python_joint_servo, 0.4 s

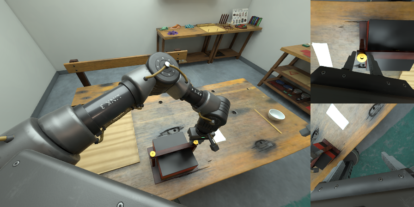R joints -25 132 19 114 -62 29 138, 433 -462 1209, 0 0 -100, 0 -100 0, 110. L joints 95 -22 -120 78 -59 11 -148, 432 -116 954, 0 0 -100, -33 94 0, 37. Torso joints 853. Base. Head 16 48. Camera 126 21 1548, 64 18 -74, 27 -96 0
right.servo_j([-0.434, 2.310, 0.334, 1.982, -1.085, 0.512, 2.400])
right.gripper.move(0.110)
left.servo_j([1.651, -0.388, -2.101, 1.368, -1.033, 0.184, -2.590])
left.gripper.move(0.037)
torso.move(0.853)
base.move(0.000, 0.000, 0.000)
head.move(0.278, 0.837)

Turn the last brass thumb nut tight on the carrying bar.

right.servo_j([-0.433, 2.309, 0.334, 1.982, -1.085, 0.511, 2.400])
left.servo_j([1.558, -0.354, -1.958, 1.325, -1.199, 0.075, -1.831])
base.move(0.000, 0.000, -0.001)
